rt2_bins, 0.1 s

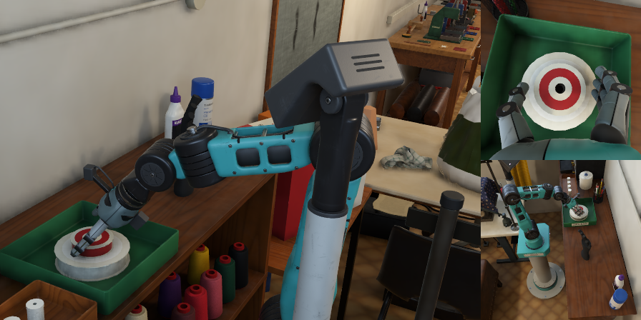R 403 67 64, 63 4 -77, 18 -98 9, 95, tips 0 -56 121, 19 54 123, 0 54 123, -19 54 123. Camera -227 869 669, 36 -84 -40, -90 -42 7

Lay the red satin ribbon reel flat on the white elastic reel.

0 126 128 141 128 128 128 25 128 128 128 128 128 128 128 128 128 128 128 128
